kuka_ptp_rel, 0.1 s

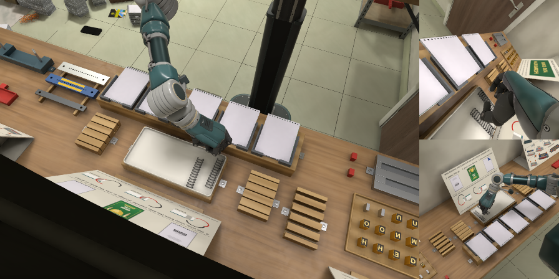R joints 61 30 -70 68 100 -69 -82, 589 -51 115, 13 3 -99, -27 96 -1, 15, tips 17 25 106, 17 68 108, 7 43 74, -10 40 66, -22 40 59. Torso joints 787. Base. Camera 935 83 817, -46 -18 -87, -38 93 1

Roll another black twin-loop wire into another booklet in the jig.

PTP_REL {A1 -0.06, A2 -2.02, A3 0.34, A4 -5.47, A5 -0.19, A6 2.10, A7 -0.65}
GRIP(15.9)
